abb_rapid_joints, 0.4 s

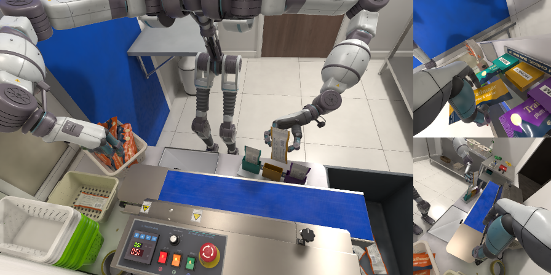R joints 126 32 -105 78 -47 75 123, 745 -68 394, -11 -13 -98, -16 98 -11, 48, tips 21 11 154, 21 105 155, 9 54 93. L joints 127 116 -139 123 -8 29 -29, 465 435 197, 98 -12 -17, 15 98 14, 33, tips 23 -21 142, 24 -92 139, 9 -55 79. Torso joints 492. Base. Camera 985 414 916, -55 -29 -79, -32 94 -12
T_ROB_R: MoveAbsJ [125.8,31.6,-104.7,77.9,-46.8,74.6,122.9], vmax, fine, tool0;
T_ROB_R: g_MoveTo 48.2;
T_ROB_R: Set_thumb [21.3,11.0,153.5];
T_ROB_R: Set_index [21.2,104.9,154.8];
T_ROB_R: Set_middle [9.0,54.2,92.8];
T_ROB_L: MoveAbsJ [126.7,115.7,-139.4,123.1,-8.1,29.4,-29.1], vmax, fine, tool0;
T_ROB_L: g_MoveTo 32.8;
T_ROB_L: Set_thumb [23.1,-20.7,141.8];
T_ROB_L: Set_index [24.0,-92.4,138.9];
T_ROB_L: Set_middle [8.9,-55.4,79.3];
Set_torso [492.0];
Set_base [0.0,0.0,0.0];

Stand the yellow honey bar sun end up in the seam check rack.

T_ROB_R: MoveAbsJ [125.7,31.6,-104.7,77.9,-46.8,74.6,122.8], vmax, fine, tool0;
T_ROB_R: g_MoveTo 48.7;
T_ROB_R: Set_thumb [21.2,11.0,153.6];
T_ROB_R: Set_index [21.6,104.6,155.1];
T_ROB_R: Set_middle [9.0,54.2,92.9];
T_ROB_L: MoveAbsJ [128.3,115.0,-141.9,122.3,-7.5,28.6,-29.9], vmax, fine, tool0;
T_ROB_L: g_MoveTo 17.7;
T_ROB_L: Set_thumb [23.6,-30.1,139.9];
T_ROB_L: Set_index [25.1,-84.7,136.6];
T_ROB_L: Set_middle [8.8,-55.3,79.8];
Set_torso [493.2];
Set_base [-0.1,0.0,0.0];
